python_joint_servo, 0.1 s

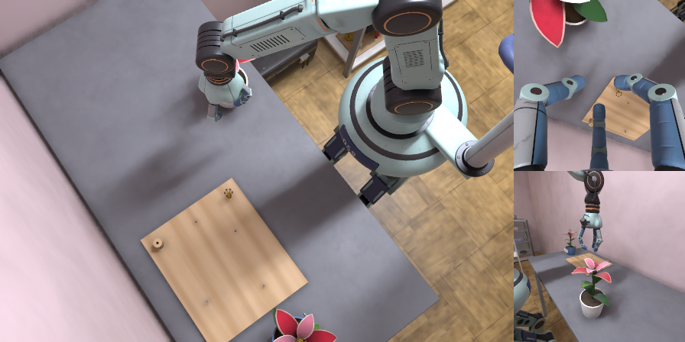R joints 37 5 116 5 52 -128, 312 -239 1051, 0 -1 -100, 4 100 -1, 42, tips 0 -29 147, 25 15 146, -25 14 147. Torso joints 277. Base. Camera 550 203 2160, -17 -23 -96, -79 61 0
arm.servo_j([0.652, 0.094, 2.017, 0.094, 0.916, -2.238])
arm.gripper.move(0.042)
arm.move_thumb(0.000, -0.029, 0.147)
arm.move_index(0.025, 0.015, 0.146)
arm.move_middle(-0.025, 0.014, 0.147)
torso.move(0.277)
base.move(0.000, 0.000, 0.000)

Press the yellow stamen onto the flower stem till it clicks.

arm.servo_j([0.540, 0.148, 2.044, 0.095, 0.831, -2.140])
arm.move_index(0.025, 0.015, 0.147)
arm.move_middle(-0.026, 0.014, 0.147)
